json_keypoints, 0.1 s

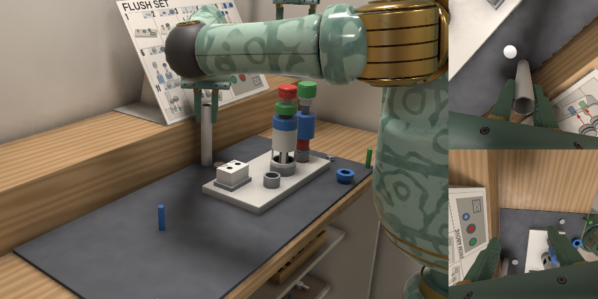R 560 -148 298, -1 0 -100, -88 -47 1, 68. L 567 140 130, 1 0 -100, 72 69 0, 25. Base. Camera -264 810 483, 70 -61 -38, -66 -75 1
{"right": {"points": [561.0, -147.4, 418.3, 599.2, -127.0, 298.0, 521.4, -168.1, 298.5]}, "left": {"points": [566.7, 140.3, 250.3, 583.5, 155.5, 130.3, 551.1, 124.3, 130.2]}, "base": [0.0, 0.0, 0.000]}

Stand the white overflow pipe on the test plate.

{"right": {"points": [560.8, -147.5, 418.5, 599.1, -127.0, 298.3, 521.2, -168.2, 298.8]}, "left": {"points": [561.1, 139.3, 273.6, 568.2, 146.3, 153.6, 553.7, 132.4, 153.7]}, "base": [0.1, 0.0, 0.000]}
